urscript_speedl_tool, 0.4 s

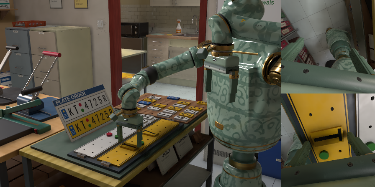R -50 569 1214, 0 100 -1, -84 0 55, 88. L 241 272 926, 0 100 0, -39 0 92, 110. Base. Camera 629, 0 28 96, 100 1 0

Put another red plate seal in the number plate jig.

speedl(in_tool([-0.143, 0.073, -0.042, 0.01, -0.01, 0.00]), a=5) # right
rq_move(154) # right
speedl(in_tool([0.000, 0.000, 0.000, 0.00, 0.00, 0.00]), a=5) # left
rq_move(0) # left
set_base([0.000, 0.000, 0.000])
